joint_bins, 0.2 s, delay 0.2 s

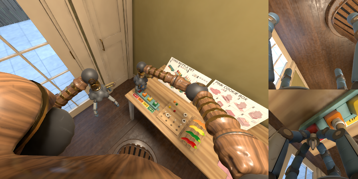R joints 4 62 -89 68 63 -81 -93, 678 133 108, 0 0 -100, -94 34 0, 30, tips 0 -24 180, 24 0 179, 0 26 179, -26 0 179. L joints -82 -52 77 147 58 -115 136, 365 341 268, -1 0 -100, 0 -100 0, 195, tips 0 110 179, 110 0 179, 0 -110 179, -110 0 179. Torso joints 524. Base. Camera 104 24 936, 53 16 -83, 29 -96 0

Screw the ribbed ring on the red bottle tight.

127 120 139 128 118 122 200 19 128 130 127 125 128 127 128 126 126 130 128 126 128 128 128 128 128 128 128 255 128 128 128 128 128 128 128 128 128 128 128 128 128 128 128 128
